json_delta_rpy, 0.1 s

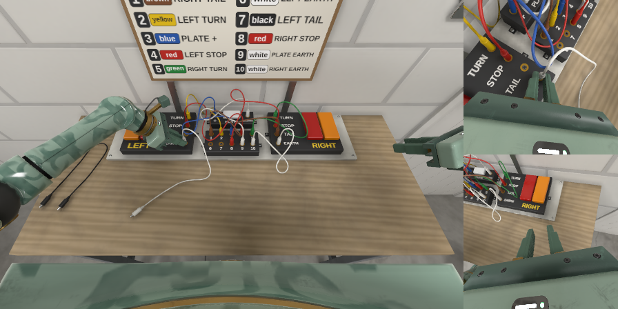R 386 -402 210, 56 24 -79, 41 -91 1, 26. L 511 163 60, 19 -55 -81, -94 -33 0, 11. Base. Head 0 57. Camera 107 0 605, 54 0 -84, 0 -100 0

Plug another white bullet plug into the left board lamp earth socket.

{"left": {"rotation": {"roll": 0.0, "pitch": 0.2, "yaw": -0.1}, "grip": 0.23}}
